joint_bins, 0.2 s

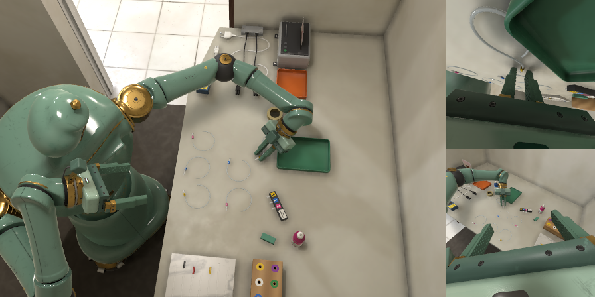R joints 110 4 -31 121 -147 121 -23, 401 59 392, 37 80 -47, 91 -23 34, 110. L joints 84 79 -73 73 -93 121 -150, 461 464 17, -16 -67 -72, 97 -22 -1, 17. Torso joints 159. Camera 804 -14 1254, -33 30 -90, 71 71 -3

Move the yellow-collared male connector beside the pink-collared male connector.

128 128 128 128 128 128 128 255 128 128 128 128 128 129 128 0 128
